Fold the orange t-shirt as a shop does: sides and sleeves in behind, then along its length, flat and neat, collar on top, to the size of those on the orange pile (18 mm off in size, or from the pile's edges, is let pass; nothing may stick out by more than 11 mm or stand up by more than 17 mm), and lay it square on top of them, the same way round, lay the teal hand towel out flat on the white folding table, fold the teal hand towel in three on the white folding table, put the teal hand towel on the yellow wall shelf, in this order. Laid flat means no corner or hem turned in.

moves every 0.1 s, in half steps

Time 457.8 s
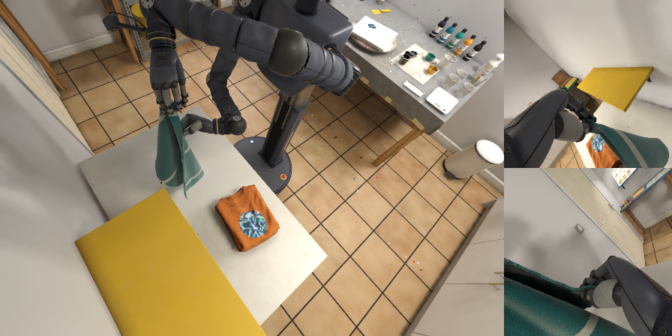C563 R456677360428509431431500573000t513541625i521552626m503551626r487546622l472549609e486693447 L461624345506596473480528594000t512458624i522449626m506448626r487453622l472451610e530584357

R496498505504496501500e500506510 L502500501500504500500e506492502
R490494512507494504500e499512520 L502500501499508502500e512482505
R482490522515492507500e488512534 L502500501496512502500e516480500
R477486528520490511500 L500502503495516503500
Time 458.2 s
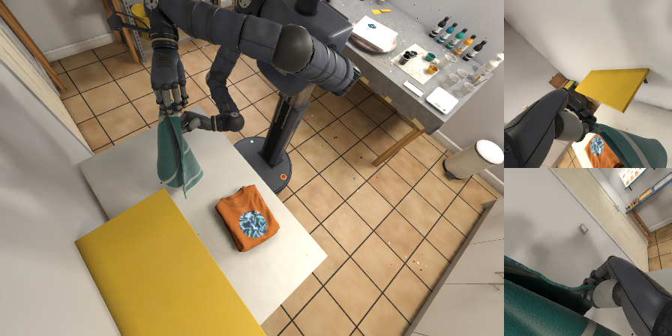C563 R454676363430511429428493569000t513541625i521552626m502551626r487546622l472549609e484695452 L461624344503596471486529595000t512458624i522449626m506448626r487453622l472451610e532582357

R473484530522486511500 L500504503493520505500
R470482530524484512500 L500504500492524504500
R470480530524484512500 L500504500492524504500
R473478530524486512500 L500504500495524503500
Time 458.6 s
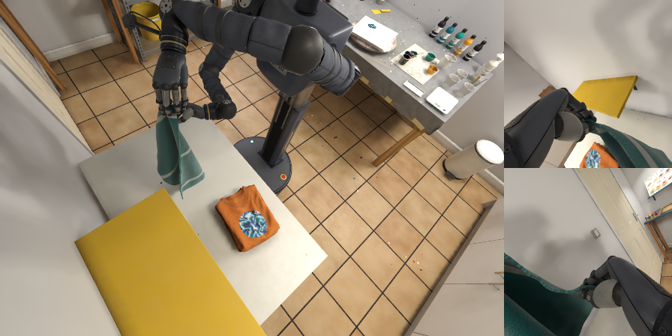C563 R448673369438519424422476558000t513541625i521552626m502551626r487546622l472549609e475694463 L460625344495594466501534594000t512458624i522449626m506447626r487453622l472451610e537580353

R476476529524486512500e449476549 L500504500495524503500
R476476527525484513500 L500504500493522505500
R476476527525484513500 L500506500492522504500
R474476525524484512500 L498506499493524502500
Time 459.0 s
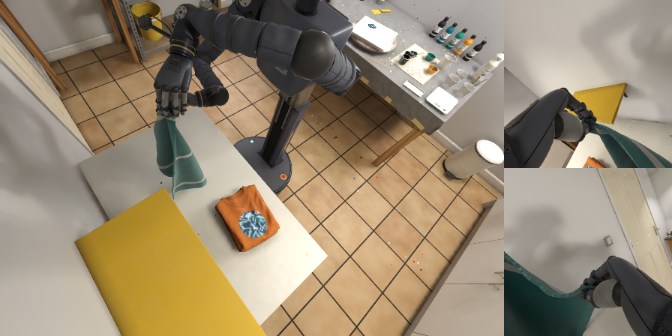C563 R443668375444528422420458542000t513542625i521552626m502551626r487546622l472549609e464689474 L460627344486592463516539591000t512458624i522449626m506447626r487453622l472451610e542579349

R474474522524484512500 L497504497493524502500
R472472518524486512500 L498504496493524505500
R469470516524486512500 L497506495493524505500
R469468513524484512500e456448541 L494506495493524505500
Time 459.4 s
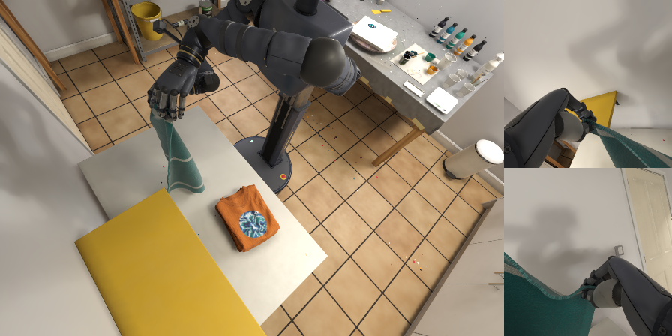C563 R437662379450538422420445524000t513542625i521552626m502551626r487546622l472549609e456681484 L459628343477589461531544584000t512458624i522449626m506447626r487453622l472451610e547579344

R467468512524484512500 L492506494492524504500
R464468509525484513500 L491506492492524504500
R467466506525484513500 L491506492495524503500
R469466503524484512500 L494506492495522503500
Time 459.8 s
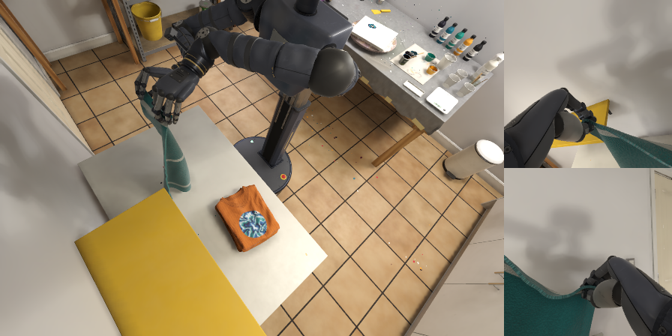C563 R430656382456548425424435503000t513542625i521552626m502552626r487546622l472549609e448669492 L456629342468587462545550575000t512458624i522449626m506447626r487453622l472451610e551581339

R470466502524486512500 L495506491493522505500
R472466503524486512500 L492506491493524505500
R475466503524484512500 L491506492492524504500
R476466501527484512500e479440522 L491506492492524504500
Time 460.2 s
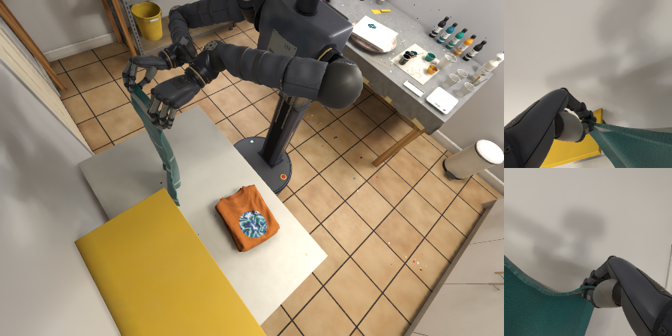C563 R424649382459558429431430483000t513542625i521552626m502552626r487546622l472549609e443658498 L454630340459583464555555563000t512458624i522449626m506446626r487453622l472451610e556583334

R476466498527484512500e482440516 L492506494493524505500
R476466498524484512500e487446510 L492506491493524505500
R478466498524484512500 L492506491495524503500
R480464496524484512500 L492506491493524502500
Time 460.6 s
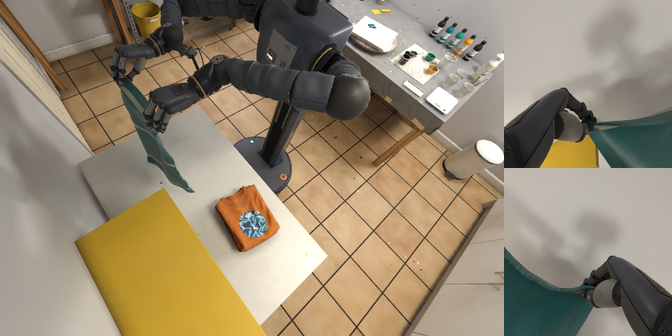C563 R419643382461566436439430464000t513542625i521552626m502552626r487546622l472549609e440646500 L452631339451581467563559551000t511458624i522449626m506446626r487453622l472451610e561587329

R479464494524486512500 L492504491492522504500e521514484
R479466494524486512500 L491504492493522505500e519514487
R484470495521486509500 L491504492495520503500
R488476495515490507500 L494504492496516502500
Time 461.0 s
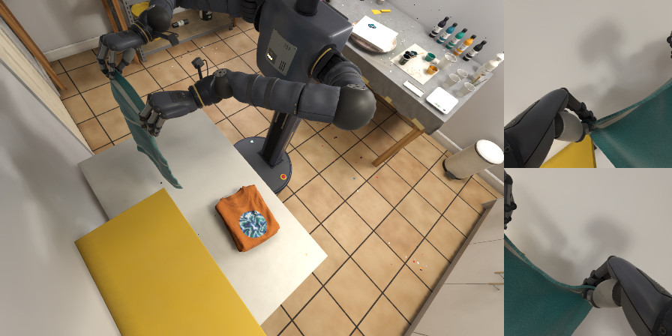C563 R414635381462575445451434443000t513542625i521552626m502552626r487546622l472549609e438636500 L449633337443578472569563535000t511458624i522450626m506446626r487453622l472451610e565590326

R493484496511494506500 L495502496497510503500
R497492497 L498502499499506502500
R498496499502498501500
hold
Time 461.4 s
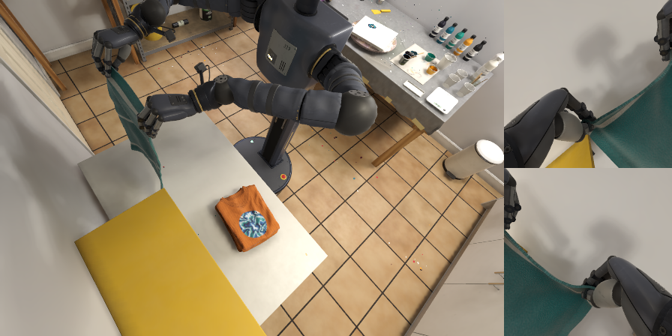C563 R413633380462576448454436439000t513542625i521552626m502552626r487546622l472549609e438634499 L449633337441577474570564531000t511458624i522450626m506446626r487453622l472451610e566592325

L500498500
hold
hold
hold
